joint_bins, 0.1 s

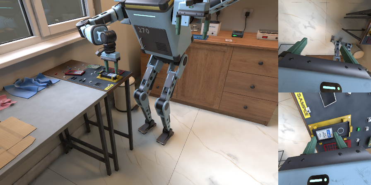R joints 101 23 -87 108 -107 92 -108, 432 -50 817, 1 0 -100, 21 -98 1, 57. L joints 32 117 13 117 122 -92 30, 366 415 1093, 0 0 -100, 0 -100 0, 110. Torso joints 386. Base. Camera 1106 766 1288, -64 -56 -52, -65 76 -3

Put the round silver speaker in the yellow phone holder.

137 128 117 128 134 119 130 133 128 128 128 128 128 128 128 255 128 128 128 128
